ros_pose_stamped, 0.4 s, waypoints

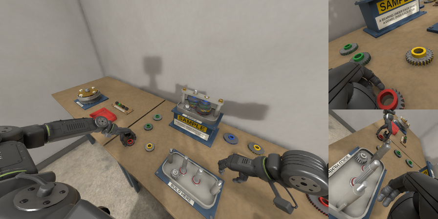R 378 -119 133, 1 0 -100, 34 94 0, 30, tips 13 18 105, 20 61 105, 6 61 105, -9 34 55, -18 33 49. L 422 379 12, -16 -36 -92, -91 41 -1, 34, tips 13 -7 105, 12 -72 105, 5 -37 63, -8 -34 56, -18 -33 50. Base. Camera 132 34 572, 73 30 -62, 39 -92 0
right_pose: {position: {x: 0.3782, y: -0.1194, z: 0.1326}, orientation: {x: 0.173, y: 0.985, z: -0.002, w: 0.004}}
right_gripper: {position: 0.0303}
right_thumb: {thumb_x: 0.0126, thumb_y: 0.0177, thumb_z: 0.1045}
right_index: {index_x: 0.0197, index_y: 0.0606, index_z: 0.1051}
right_middle: {middle_x: 0.0056, middle_y: 0.0607, middle_z: 0.1053}
right_ring: {ring_x: -0.0086, ring_y: 0.0341, ring_z: 0.0552}
right_little: {little_x: -0.0184, little_y: 0.0335, little_z: 0.0494}
left_pose: {position: {x: 0.4217, y: 0.3789, z: 0.0124}, orientation: {x: 0.532, y: -0.823, z: 0.111, w: 0.167}}
left_gripper: {position: 0.0341}
left_thumb: {thumb_x: 0.0133, thumb_y: -0.0075, thumb_z: 0.1047}
left_index: {index_x: 0.0124, index_y: -0.0716, index_z: 0.1052}
left_middle: {middle_x: 0.0054, middle_y: -0.0367, middle_z: 0.0626}
left_ring: {ring_x: -0.0083, ring_y: -0.0337, ring_z: 0.0556}
left_little: {little_x: -0.0182, little_y: -0.0327, little_z: 0.0502}
base: {forward: 0.0000, left: 0.0000, turn_left: 0.000}

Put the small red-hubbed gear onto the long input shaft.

right_pose: {position: {x: 0.3785, y: -0.1190, z: 0.1325}, orientation: {x: 0.171, y: 0.985, z: -0.003, w: 0.001}}
right_thumb: {thumb_x: 0.0126, thumb_y: 0.0164, thumb_z: 0.1045}
right_ring: {ring_x: -0.0088, ring_y: 0.0342, ring_z: 0.0544}
right_little: {little_x: -0.0183, little_y: 0.0338, little_z: 0.0486}
left_pose: {position: {x: 0.4218, y: 0.3788, z: 0.0118}, orientation: {x: 0.533, y: -0.822, z: 0.107, w: 0.169}}
left_gripper: {position: 0.0271}
left_thumb: {thumb_x: 0.0123, thumb_y: -0.0115, thumb_z: 0.1047}
left_index: {index_x: 0.0125, index_y: -0.0651, index_z: 0.1052}
left_middle: {middle_x: 0.0054, middle_y: -0.0369, middle_z: 0.0625}
left_ring: {ring_x: -0.0086, ring_y: -0.0342, ring_z: 0.0560}
left_little: {little_x: -0.0177, little_y: -0.0333, little_z: 0.0500}
base: {forward: -0.0002, left: -0.0001, turn_left: 0.000}
